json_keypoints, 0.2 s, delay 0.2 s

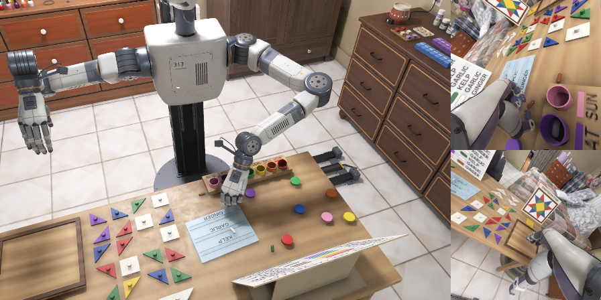R 354 -493 278, 0 0 -100, 100 0 0, 96, tips 15 -12 123, 21 106 124, 4 106 125, -13 107 122, -28 104 102. L 537 35 8, 0 0 -100, -75 66 0, 10, tips 18 -29 106, 18 -65 108, 7 -43 74, -10 -40 66, -22 -39 60. Base. Camera 1266 -196 1025, -68 20 -71, 27 96 1
{"right": {"points": [354.3, -493.2, 397.8, 296.2, -493.2, 277.8, 412.2, -493.2, 277.8], "thumb": [14.9, -12.0, 123.1], "index": [21.1, 105.6, 124.2], "middle": [3.9, 106.3, 125.3], "ring": [-12.6, 106.7, 121.6], "little": [-28.2, 104.4, 102.2]}, "left": {"points": [537.4, 35.3, 128.0, 526.1, 45.0, 8.0, 548.3, 25.4, 8.0], "thumb": [17.8, -29.4, 106.1], "index": [17.8, -64.6, 107.8], "middle": [6.6, -43.4, 74.1], "ring": [-10.1, -40.2, 66.0], "little": [-21.7, -38.9, 59.5]}, "base": [0.0, 0.0, 0.000]}

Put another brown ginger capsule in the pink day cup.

{"right": {"points": [354.3, -493.4, 397.7, 296.3, -493.3, 277.7, 412.3, -493.3, 277.6]}, "left": {"points": [535.8, 28.9, 116.9, 524.7, 38.7, -3.1, 546.9, 18.9, -3.1], "thumb": [17.8, -29.2, 106.1], "index": [17.8, -64.7, 107.7], "middle": [6.6, -43.7, 73.7], "ring": [-10.2, -40.4, 65.5], "little": [-21.4, -38.9, 59.6]}, "base": [0.0, -0.2, 0.000]}
